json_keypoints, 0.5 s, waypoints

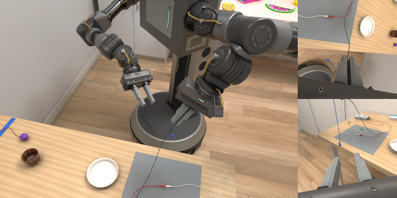R 394 329 104, 8 94 -34, 99 -2 17, 30. L 407 510 198, 45 -20 -87, 61 -65 46, 4. Camera 690 799 682, -38 -59 -71, -85 53 2
{"right": {"points": [383.9, 216.6, 145.3, 369.0, 329.5, 99.9, 418.4, 328.3, 108.2]}, "left": {"points": [352.9, 533.8, 302.5, 414.1, 502.5, 203.4, 399.8, 517.9, 192.5]}}

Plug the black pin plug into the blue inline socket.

{"right": {"points": [383.8, 217.3, 144.8, 368.7, 330.3, 99.7, 418.1, 329.1, 108.0]}, "left": {"points": [355.4, 586.9, 299.0, 416.3, 552.5, 201.0, 413.6, 571.3, 194.8]}}
